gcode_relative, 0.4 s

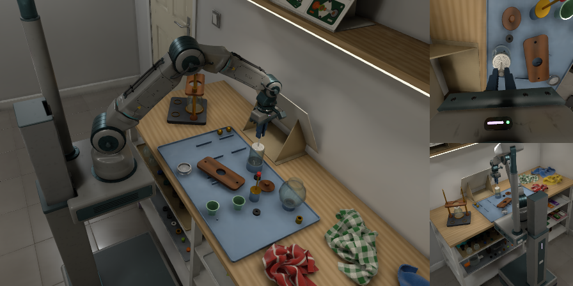R 627 -136 193, 0 0 -100, -99 -17 0, 13. Base. Camera -140 -964 1024, 43 65 -63, 86 -51 7

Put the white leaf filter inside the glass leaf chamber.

G91 G1 X0.3 Y-0.7 Z-10.6 A0.0 B0.0 C0.0 S8.5
